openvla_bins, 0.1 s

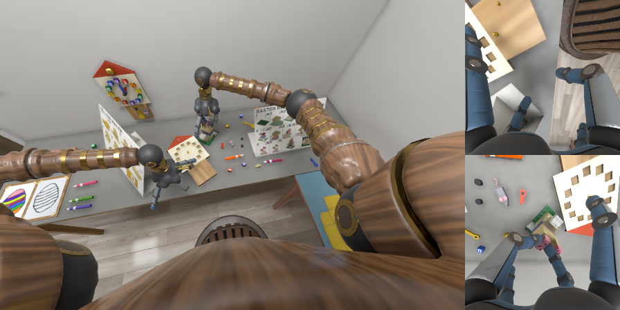R -142 -192 910, -7 50 86, -88 -44 18, 11, tips 0 -14 179, 116 0 177, 0 16 178, -116 0 177. L -284 139 787, 0 49 87, 84 47 -27, 80, tips 0 49 179, 143 0 160, 0 -50 179, -146 0 158. Base. Camera 857, 0 -49 -87

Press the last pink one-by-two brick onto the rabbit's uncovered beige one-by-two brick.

128 129 129 128 128 128 0 128 128 128 128 128 128 128 128 128 128 128 128 128 128 128 128 128 128 103 128 128 128 128 128 128 128 128 128 128 128 128 128 128 128
